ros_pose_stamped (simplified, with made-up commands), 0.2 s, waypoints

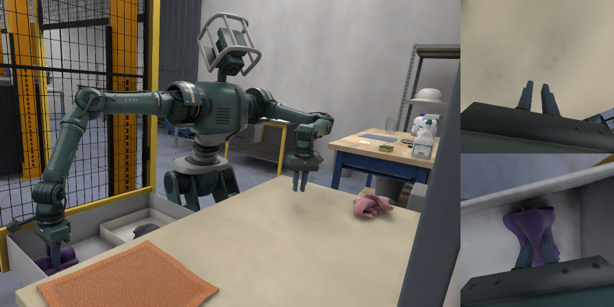R 160 -686 29, 1 0 -100, -98 -22 -1, 18. L 442 70 208, 1 0 -100, -54 -84 -1, 18. Base. Camera 1024 -820 568, -72 65 -24, 66 75 8
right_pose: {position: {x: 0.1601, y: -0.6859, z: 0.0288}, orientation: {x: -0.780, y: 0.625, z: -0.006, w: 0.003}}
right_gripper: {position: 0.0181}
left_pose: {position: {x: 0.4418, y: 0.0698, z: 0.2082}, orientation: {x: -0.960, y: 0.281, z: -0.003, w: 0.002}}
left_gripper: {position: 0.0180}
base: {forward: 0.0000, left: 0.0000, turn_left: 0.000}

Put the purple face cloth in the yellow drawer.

right_pose: {position: {x: 0.1578, y: -0.6860, z: 0.0273}, orientation: {x: -0.781, y: 0.625, z: -0.005, w: 0.001}}
right_gripper: {position: 0.0092}
left_pose: {position: {x: 0.4416, y: 0.0698, z: 0.2083}, orientation: {x: -0.960, y: 0.281, z: -0.003, w: 0.002}}
base: {forward: 0.0002, left: -0.0001, turn_left: 0.000}
